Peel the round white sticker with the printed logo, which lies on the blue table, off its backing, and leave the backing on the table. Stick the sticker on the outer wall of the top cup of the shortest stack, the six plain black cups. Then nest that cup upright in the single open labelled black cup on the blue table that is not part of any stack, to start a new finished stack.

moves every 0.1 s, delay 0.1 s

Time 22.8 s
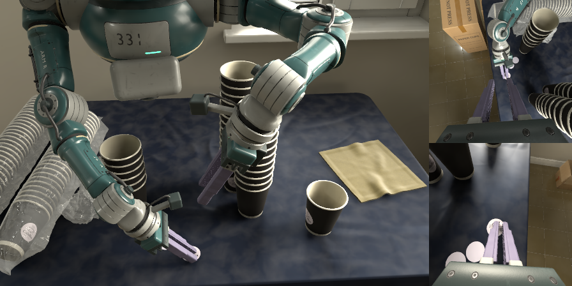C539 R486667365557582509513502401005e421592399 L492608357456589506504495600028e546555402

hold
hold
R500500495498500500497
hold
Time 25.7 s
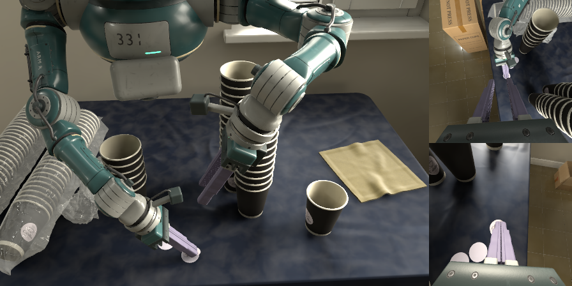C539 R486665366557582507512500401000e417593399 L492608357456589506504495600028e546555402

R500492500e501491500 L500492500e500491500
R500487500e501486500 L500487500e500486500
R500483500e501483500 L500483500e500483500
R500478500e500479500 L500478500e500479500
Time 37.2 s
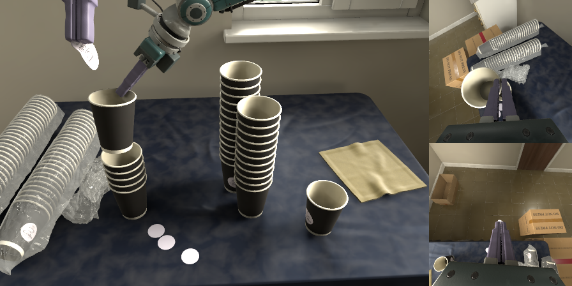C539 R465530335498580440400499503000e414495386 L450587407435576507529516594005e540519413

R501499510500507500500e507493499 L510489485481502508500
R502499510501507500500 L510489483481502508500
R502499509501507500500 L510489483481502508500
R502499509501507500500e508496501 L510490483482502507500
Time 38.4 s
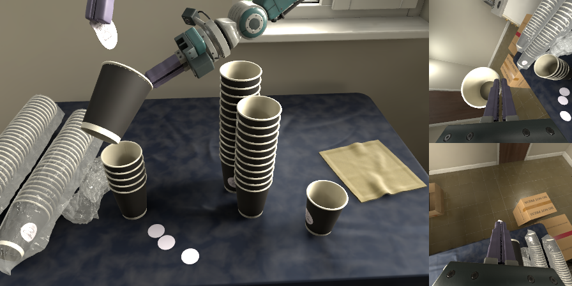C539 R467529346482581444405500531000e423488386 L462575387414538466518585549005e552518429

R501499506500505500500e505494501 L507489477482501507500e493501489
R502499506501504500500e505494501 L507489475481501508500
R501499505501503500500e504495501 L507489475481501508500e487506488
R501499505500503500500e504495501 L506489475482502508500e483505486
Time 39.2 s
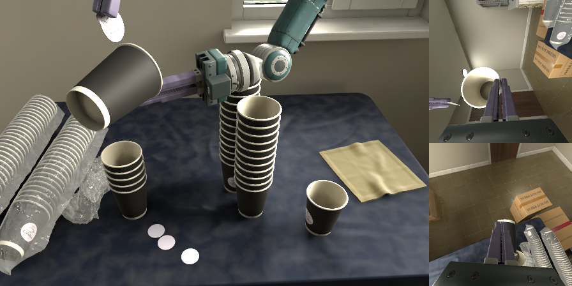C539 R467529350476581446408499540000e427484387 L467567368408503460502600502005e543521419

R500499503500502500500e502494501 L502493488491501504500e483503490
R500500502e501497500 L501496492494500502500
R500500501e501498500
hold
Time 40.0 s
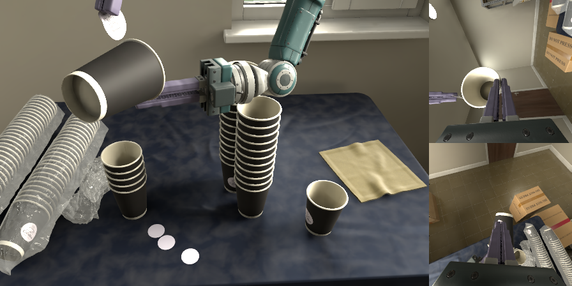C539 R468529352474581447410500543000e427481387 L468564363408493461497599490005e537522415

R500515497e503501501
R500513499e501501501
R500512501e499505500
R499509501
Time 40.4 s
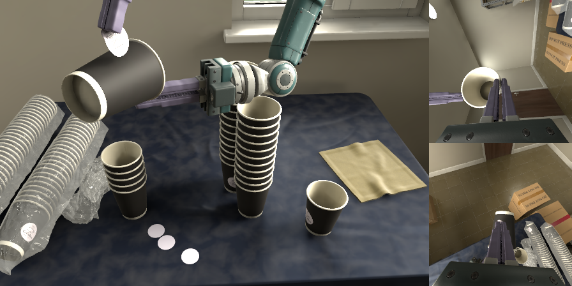C539 R468534351473582449411499546000e429482387 L468564363408493461497599490005e537522415

R497508501
R494508502
R493508504
R493507504
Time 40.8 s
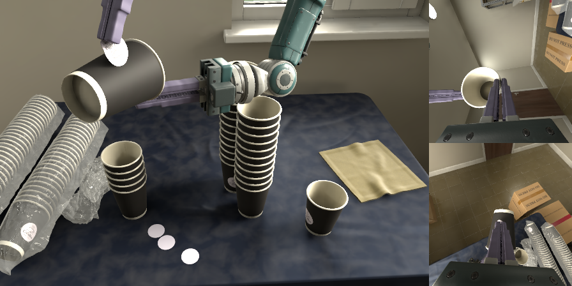C539 R466537352473582449411500546000e427484387 L468564363408493461497599490005e538523415

R493507504
R494507504e494498498
R495507503e495496499
R496505502e497495499
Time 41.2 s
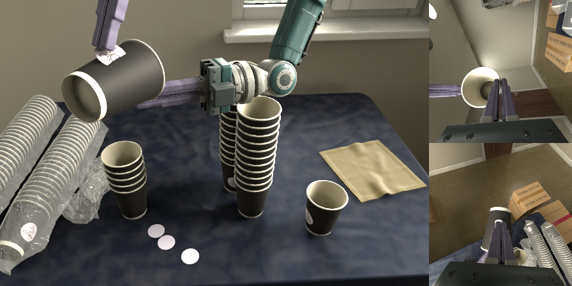C539 R464540353473582449411500546000e425485386 L468564363408493461497599490005e538523415

R498504501
R499503500
R500502500
hold
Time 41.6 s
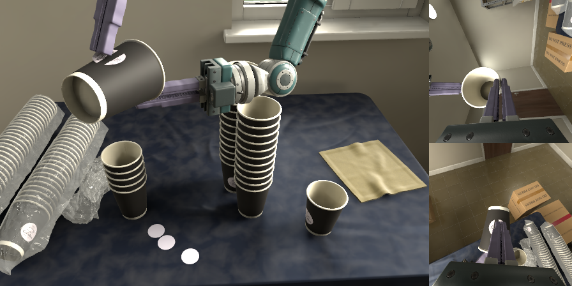C539 R463541353473582449411500546000e424484386 L468564363408493461497599490005e538523415

hold
R500499500
R501497500
hold
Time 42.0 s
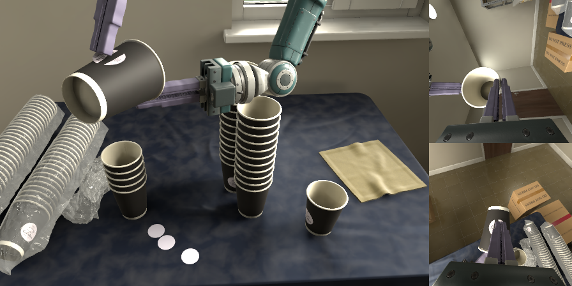C539 R463541353473582449411500546000e424484386 L468564363408493461497599490005e538523415

hold
L500501500
hold
hold
R500499500500500500530
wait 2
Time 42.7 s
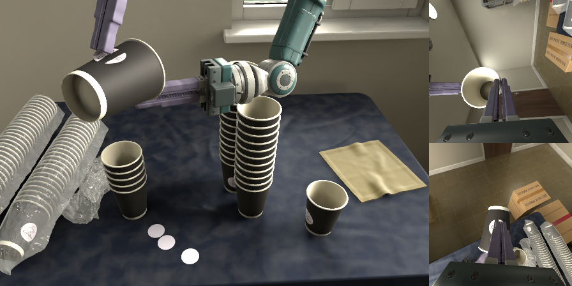C539 R463541353473582449411500546000e424483386 L468564363408493461496599490005e538523415

hold
L500501500500500500500
L501501500
hold
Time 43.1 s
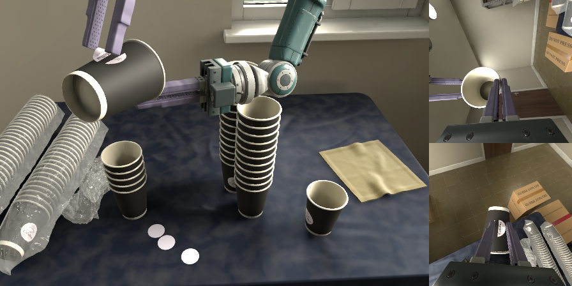C539 R463541353473582449411500546029e424483386 L468564363408493461497599490005e538523415

hold
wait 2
R500497499
R500495498501500501500
R502494497
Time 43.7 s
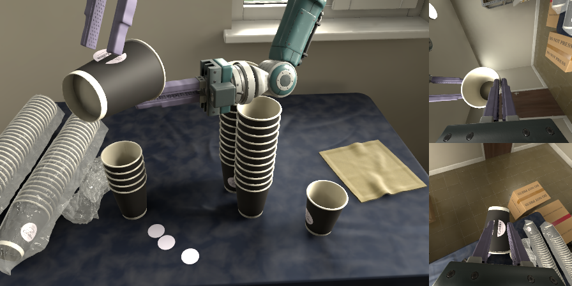C539 R463540353473582449411500546030e424483386 L468564363408493461496599490005e538523415

R504495497
hold
hold
hold
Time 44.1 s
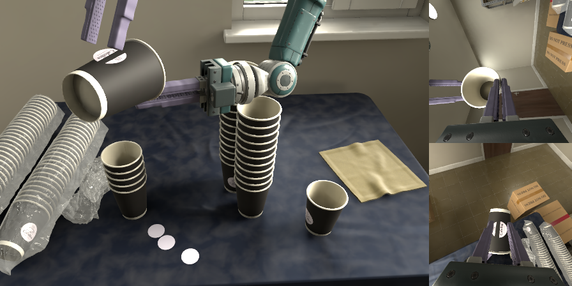C539 R464538352473582450411498546030e425482386 L468564363408493461496599490005e538523415

R501501500500500500492
R502502499
R502504499
R500505500
R500505500
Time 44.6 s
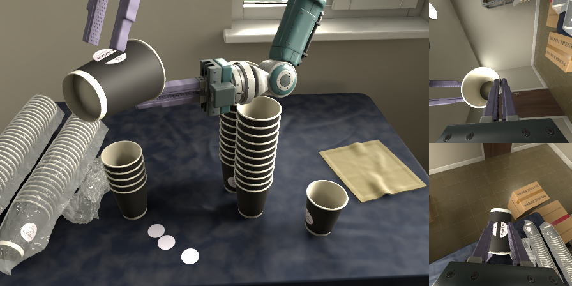C539 R464539352473582450411498546030e426482386 L468564363408493461496599490005e538523415

R500505500
R500504500
R500504500
R500504500
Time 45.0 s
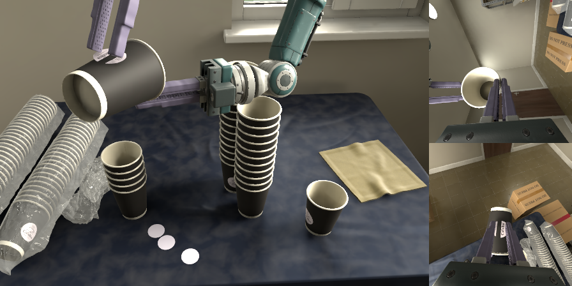C539 R464541352473582450411498546022e426483387 L468564363408493461496599490005e538523415

R500504500
R500504500
R500505500
R500504501500500500500
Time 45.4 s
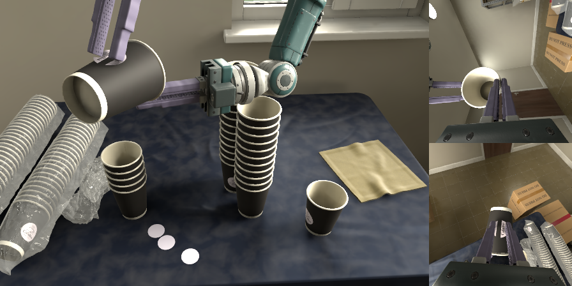C539 R464542352472582450411498546022e426484387 L468564363408493461497599490005e538523415

hold
hold
hold
R500503501
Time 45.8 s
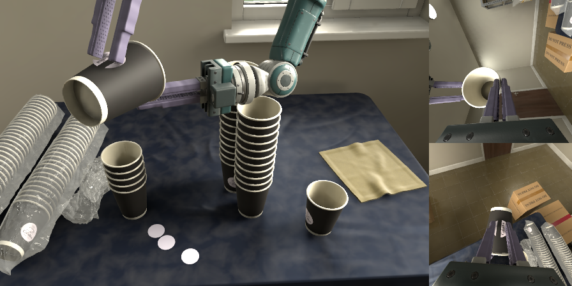C539 R464543352472582449411499546022e426484387 L469564363408493461497599490005e538523415

R500505501
R501506501
R501506502
R501505502
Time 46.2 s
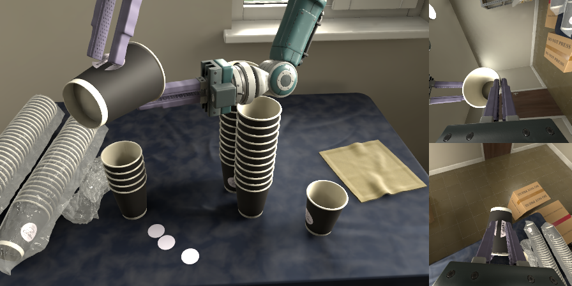C539 R464543352472581449411499546022e426485387 L469565363408494461497599490005e538523415

hold
hold
hold
R501504502
hold
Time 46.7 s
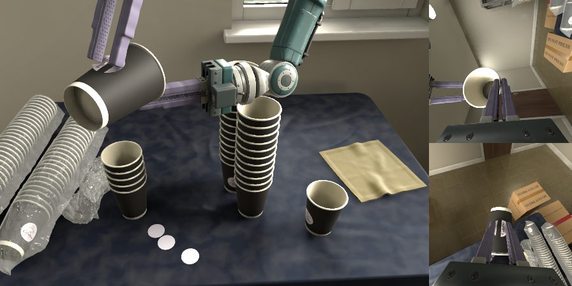C539 R464544351472581449411499546022e426485387 L469565364408494461498600490005e538523415

R501505503
hold
R501504502
hold
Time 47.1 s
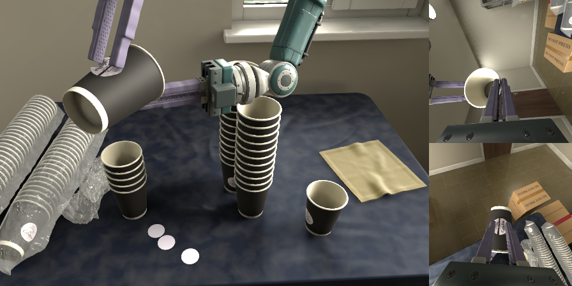C539 R464544352472581449411499546022e426485387 L469565363408494461497599490005e538523415

hold
hold
R501504503
R501505503
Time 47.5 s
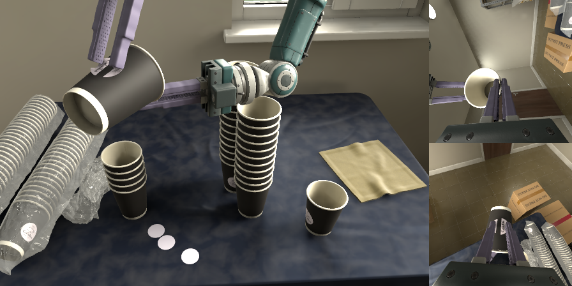C539 R464544351472581449411499546022e427485387 L469565363408494461497600490005e538523415

hold
R501505502
hold
hold
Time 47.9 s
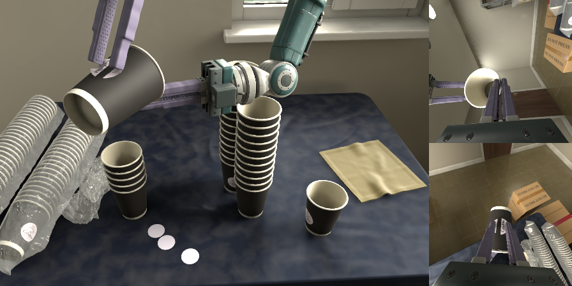C539 R464545351472581449412499547022e426486387 L469565364408494461498600490005e538523415

hold
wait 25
R501502503
R501500503
R501498503
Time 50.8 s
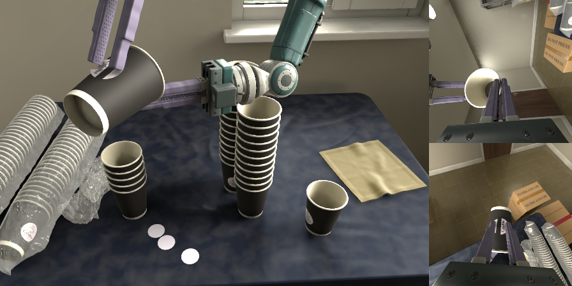C539 R464545351472581449411499547022e426486387 L469565364408494461497600490005e538523415

R501496502
R501495502
R501494501
R501494501
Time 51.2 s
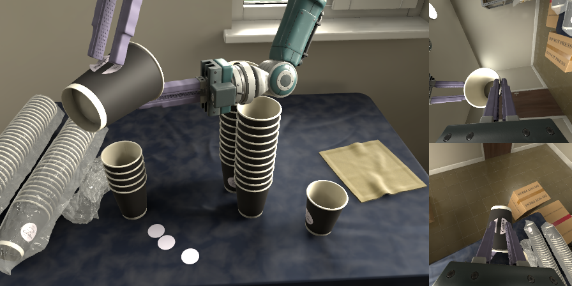C539 R464543352472582449411499546022e426485387 L469564363408493461497599490005e538523415

R500493500
hold
hold
hold
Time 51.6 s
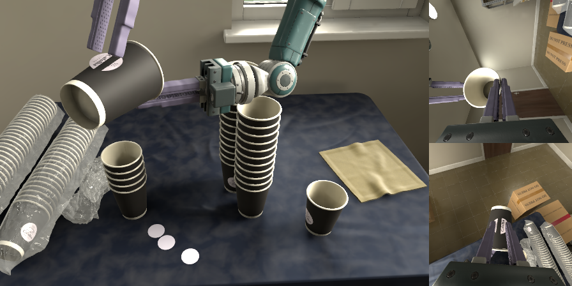C539 R464541352472582450411498546022e426483386 L468564363408493461496599489005e538523415

R497501494506503500500
R494502490511505501500
R495504491510505500500
R498505497
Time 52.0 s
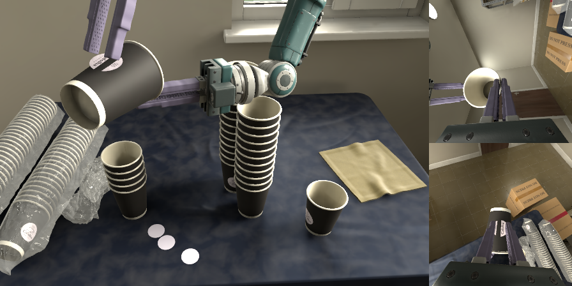C539 R463541350470585456413495549022e427483387 L468564363408493461496599490005e538523415

R500504500
R500503500
hold
hold
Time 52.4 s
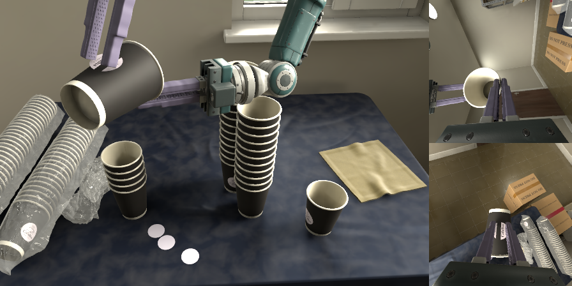C539 R463543349470587461414493550022e428484387 L468564363408493461496599490005e538523415

hold
R500500500
R500501500
hold
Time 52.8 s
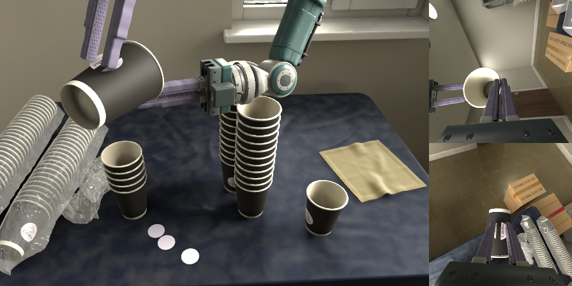C539 R463543349470587460414493550022e427484387 L468564363408493461496599490005e538523415

hold
hold
R500497500
R500495500
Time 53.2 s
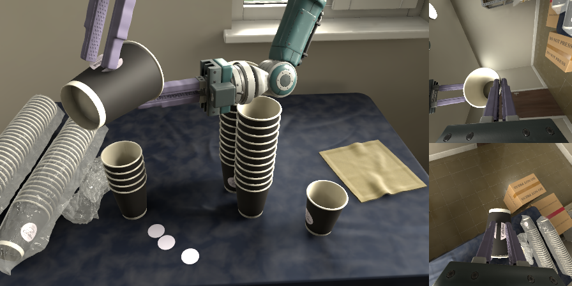C539 R463543349470587460414493550022e427485387 L468564363408493461497599490005e538523415

R500495500
hold
hold
hold
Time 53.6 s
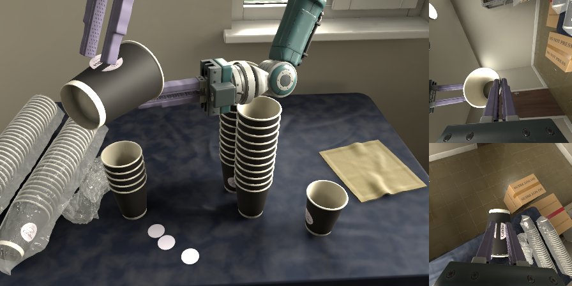C539 R463542349470587460414493550022e427484387 L468564363408493461496599490005e538523415

R501500499500500500518
R502499498
R504499498
R504500498
hold
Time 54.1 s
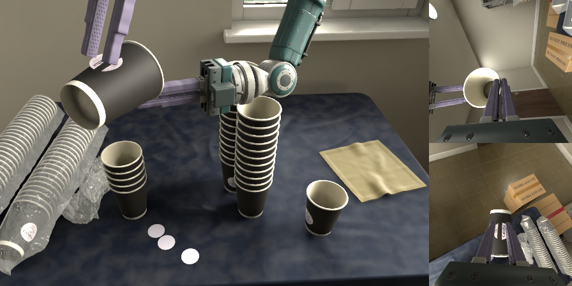C539 R464541349470587460414493550026e428484387 L468564363408493461496599490005e538523415

R501502499
R500503500
R500504501
R500504501
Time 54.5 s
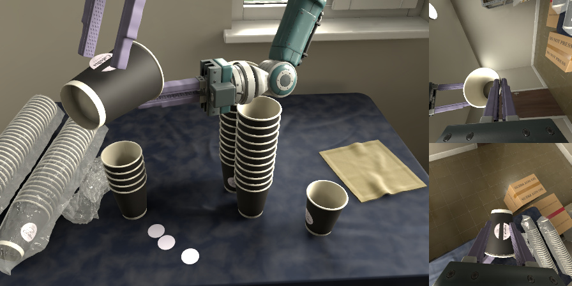C539 R464542349470587460414493550040e429484387 L468564363408493461496599490005e538523415

R500503500
hold
hold
hold
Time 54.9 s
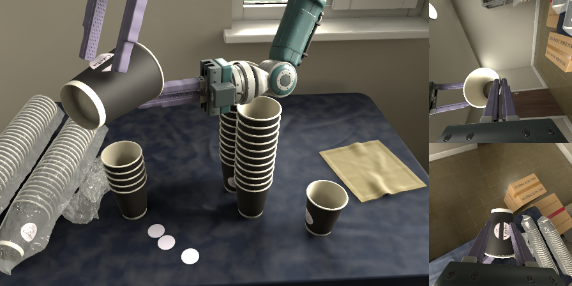C539 R464543349470587460414493550040e429485387 L468564363408493461496599490005e538523415

R500495500
R499489500
R495484499
R490485499 L501500500
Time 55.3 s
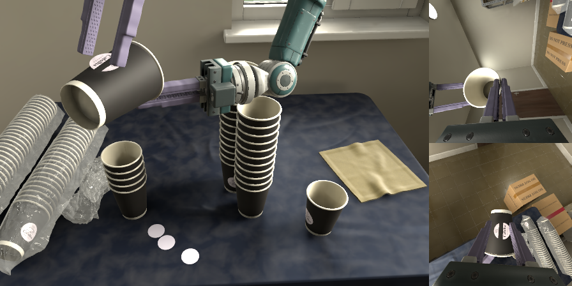C539 R464541349470587460414493550040e429484387 L468564363408493461496599490005e538523415

R481493498 L506499499502498502500
R473503496 L513498497505496503500
R468510495 L521495495509493506500
R468511496 L528493492511491507500
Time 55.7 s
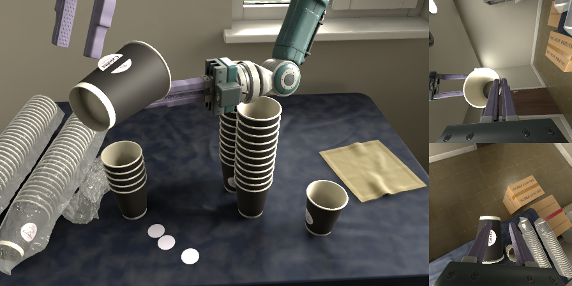C539 R456539347470587460414493550040e422482385 L472563362410492458494600494005e539523416

R471510497 L533492491513489509500
R475508497 L535492490514488509500
R479507497 L535491490514488510500
R482506497 L536490489514488510500
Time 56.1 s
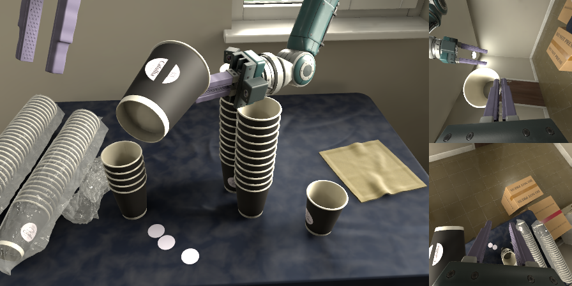C539 R445543346470587460414493550040e411483384 L484560359418491443482598510005e546520420

R485505498 L535491490514488509500
R487504498 L534494492514487509500
R492503499 L532496495515487509500
L530499499515488508500
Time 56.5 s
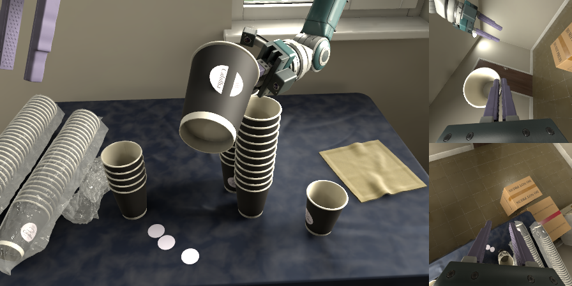C539 R440544345470587460414493550040e405484384 L498557356430493429468592523005e553516425

L528501502515488508500
L527504505515488508500
L525507508515488507500
L524510510516488507500
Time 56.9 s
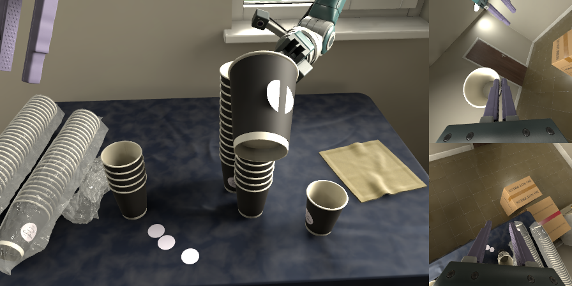C539 R439545345470587460414493550040e405484384 L509558357443502418453581535005e559511432

L522512513516488507500
L521514515516488506500
L521516517516488506500
L520517518516488506500
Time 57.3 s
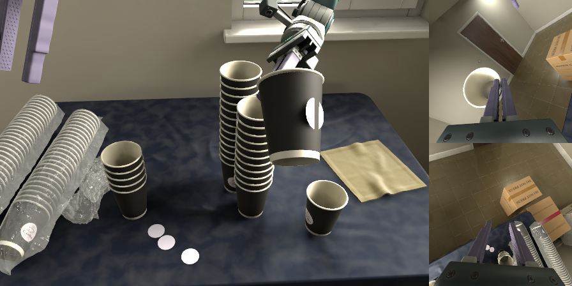C539 R439545345470587460414493550040e405484384 L517563362456516412440568542005e562507438

L519519519516488506500
L519520520516488505500
L519521520517488505500
L519522519517489506500
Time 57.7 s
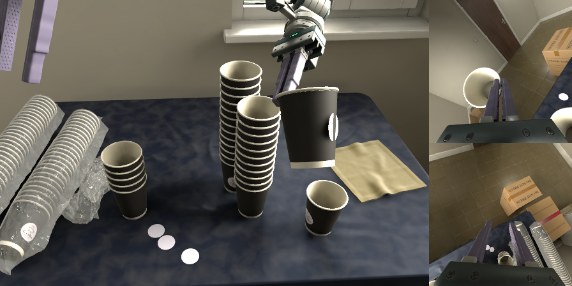C539 R439545345470587460414493550040e405484384 L525570370469532411428553545005e564504442

L520522518517489506500
L520523518516488506500
L521523518517488505500
L521523517517488505500
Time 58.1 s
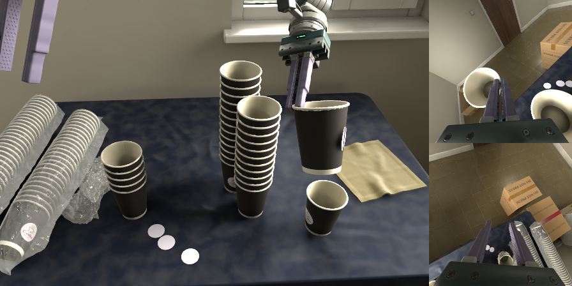C539 R439545345470587460414493550040e405484384 L531578376477548415419539543005e566501445

L523524517517488506500
L523524516517488506500
L523524516516489505500
L522523515516489505500
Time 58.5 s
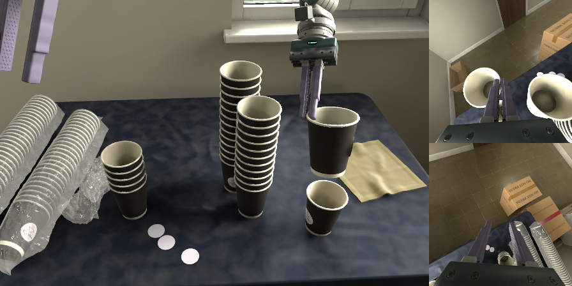C539 R439545345470587460414493550040e405484384 L541588383486566426409520535005e566499446

L520521513514490504500
L517518510512492504500
L510511506507495502500
hold
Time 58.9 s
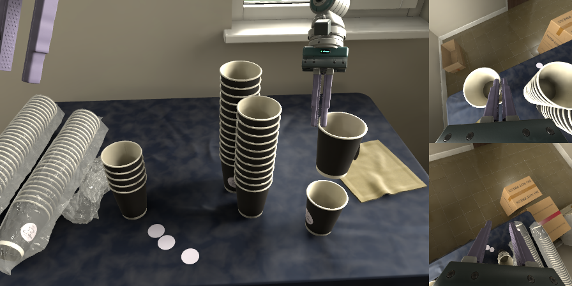C539 R439545345470587460414493550040e405484384 L548596388490577437404509527005e566499445

hold
hold
R500502500 L500502500
R500509500e501508500 L500509500e499508497
R500518500e501516500 L500518500e499516497
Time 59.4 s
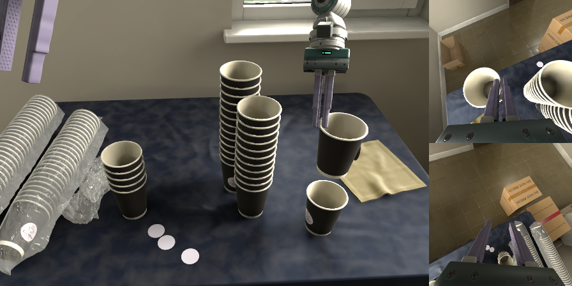C539 R439545345470587460414493550040e405484384 L548597389491578438404509526005e566499445

R500525501e501523500 L500524500e499523497
R500526500e500524500 L500526500e499525499
R500523500e500523500 L500523500e500523500
R500515500e500518500 L500516500e502517502
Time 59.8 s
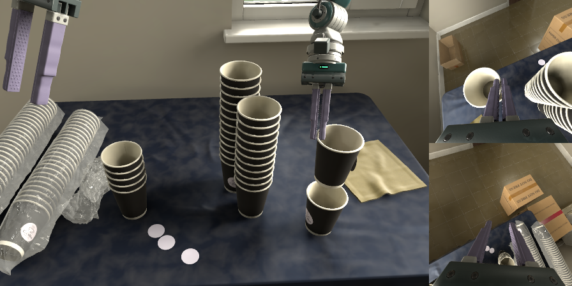C539 R439553345470587460414493550040e405492384 L548605388491578438404509526005e566507444

R500507500
hold
hold
hold
